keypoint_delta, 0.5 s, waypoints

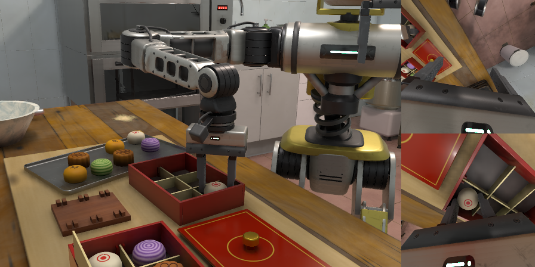R 33 338 738, 0 100 0, -98 0 20, 44. L 320 74 653, 0 100 0, 96 0 -28, 110. Base. Camera 386, 0 30 95, 100 -1 0

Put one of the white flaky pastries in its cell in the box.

R501505500513500498484499503 L500500500 B500500500
